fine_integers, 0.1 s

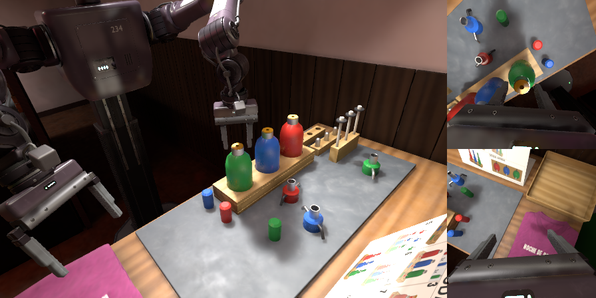R 646 -279 254, 39 22 -89, 48 -88 0, 110. L 553 138 210, 0 0 -100, -63 -77 0, 56. Base. Camera 1024 -270 585, -68 51 -53, 64 76 -8
64640,-27916,25413,-28564,-7329,-6773,11000,55330,13799,21003,29587,-10548,8,5568,0,0,0

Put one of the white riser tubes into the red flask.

64638,-27951,25420,-28564,-7325,-6776,11000,55385,13747,21640,29637,-10422,-12,3968,-8,11,-4
